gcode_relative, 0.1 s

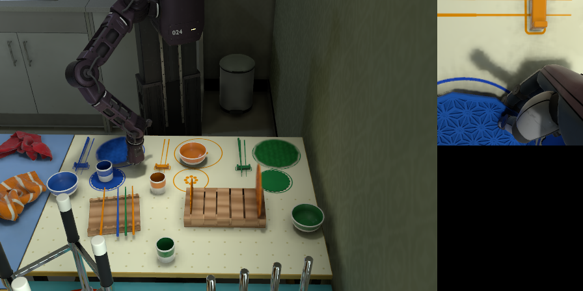R 199 -271 23, -74 -28 -61, 57 21 -79, 0, tips 11 34 103, 20 44 106, 5 45 106, -8 36 47, -18 35 43. Base. Camera 1644 -558 1177, -72 33 -61, 41 91 1

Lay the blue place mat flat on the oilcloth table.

G91 G1 X0.7 Y0.4 Z-0.1
